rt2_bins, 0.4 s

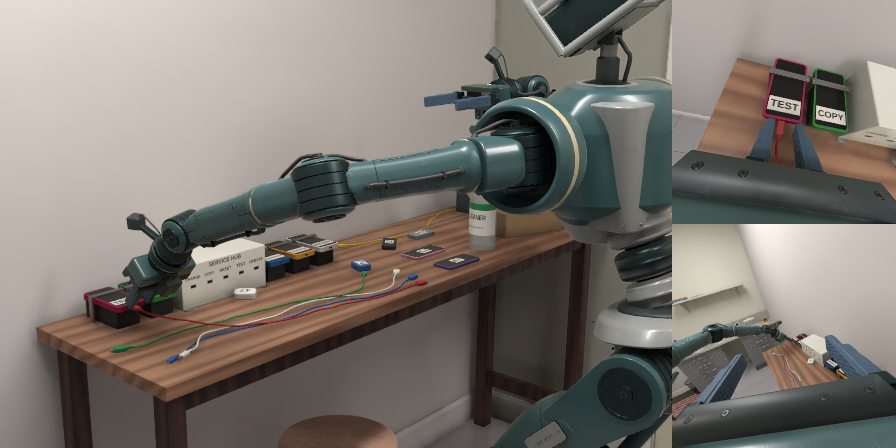R 410 -72 372, 38 92 -7, 92 -38 -5, 110. L 630 529 61, 70 -2 -72, -1 -100 2, 26. Base. Camera -688 1432 599, 66 -71 -25, -73 -68 0

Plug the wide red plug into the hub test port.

0 128 128 128 128 128 128 0 111 100 148 128 128 92 194 128 128 128
